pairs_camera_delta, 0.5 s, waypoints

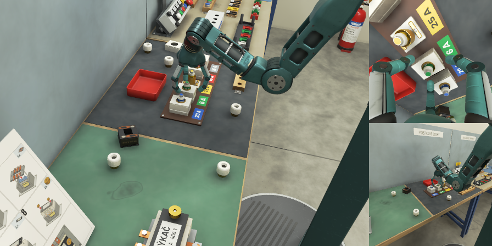R 14 -132 1269, -8 78 62, 20 63 -75, 74, tips 0 -46 152, 38 22 152, -39 23 152. Base. Camera 749, 8 -78 -62

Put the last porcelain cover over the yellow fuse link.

position x=+63 y=-77 z=+21 rotation rx=-0.1 ry=-0.1 rz=-0.1 grip=+4 thumb thumb_x=+0 thumb_y=-2 thumb_z=+0 index index_x=+2 index_y=+2 index_z=+0 middle middle_x=-2 middle_y=+1 middle_z=+0 | base forward=+0 left=+0 turn_left=+0.0
